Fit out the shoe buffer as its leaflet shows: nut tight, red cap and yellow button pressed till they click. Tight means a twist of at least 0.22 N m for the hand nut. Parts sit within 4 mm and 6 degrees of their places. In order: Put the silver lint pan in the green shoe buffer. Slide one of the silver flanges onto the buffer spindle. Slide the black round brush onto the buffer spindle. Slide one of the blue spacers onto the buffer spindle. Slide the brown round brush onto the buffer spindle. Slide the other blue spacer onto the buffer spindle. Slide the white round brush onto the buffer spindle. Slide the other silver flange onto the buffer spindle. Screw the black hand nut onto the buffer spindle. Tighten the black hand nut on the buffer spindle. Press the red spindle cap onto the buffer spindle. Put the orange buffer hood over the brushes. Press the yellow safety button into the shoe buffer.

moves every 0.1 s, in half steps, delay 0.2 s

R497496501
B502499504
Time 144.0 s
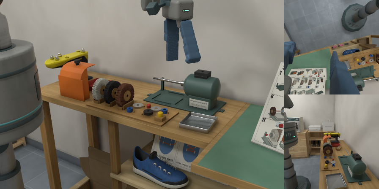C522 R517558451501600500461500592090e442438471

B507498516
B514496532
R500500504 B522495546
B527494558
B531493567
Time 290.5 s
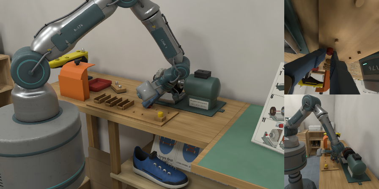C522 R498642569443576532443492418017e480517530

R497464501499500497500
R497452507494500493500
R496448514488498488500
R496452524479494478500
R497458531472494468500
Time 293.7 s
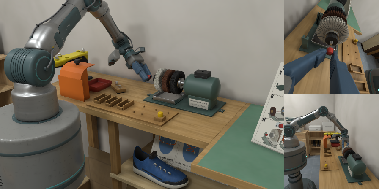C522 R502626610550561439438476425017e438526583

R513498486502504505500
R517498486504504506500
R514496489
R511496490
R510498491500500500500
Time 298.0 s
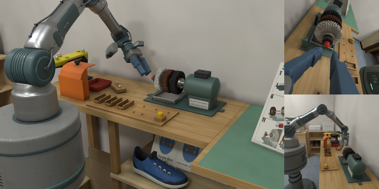C522 R492614613547563438437475426028e433519581

R462474507505506498500
R465478504510512493500
R465478504518518488500
R461478505527526483500
R459480504533534480500
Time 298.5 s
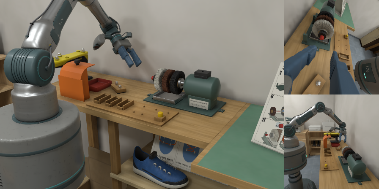C522 R481607616545566440430484430044e426514579

R461482505536540479500
R465484504538542478500
R466486503540544478500
R465486504539546480500
R463486504537548481500
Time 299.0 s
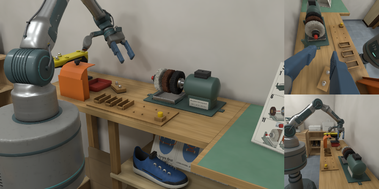C522 R472604618540575447412516456044e422506573

R463488504536550483500
R464488502536550483500
R465488500535552485500
R464488502532552486500
R465488504532552488500
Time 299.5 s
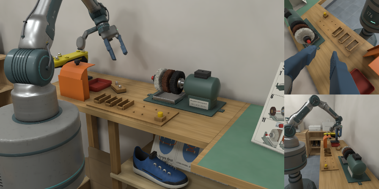C522 R462601619532585457408539509044e419499567

R464490502531554490500
R462488501531556490500
R462490501528556491500
R462490503527556492500
R462492501527556494500
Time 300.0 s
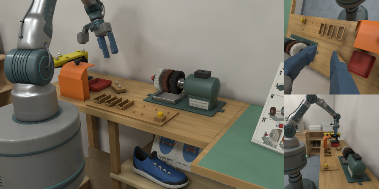C522 R451598621523593470436538567044e416493560

R462492501526558496500
R462492501525558498500
R462494501523558497500
R462494501522560499500
R462494501521560503500
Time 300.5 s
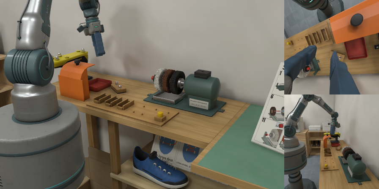C522 R442597622514597481478522595044e413488553

R462494501520560504500
R461496500518558504500
R456496500515556505500
R454496501515550506500
R456498500510538507500
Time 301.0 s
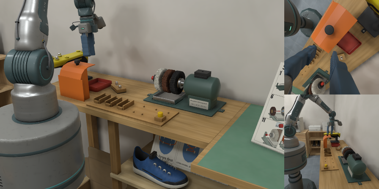C522 R430596623504600495537504593044e410484546

R460500497507526505500
R461500498504516502500
R469500497502508501500
R482500496
hold
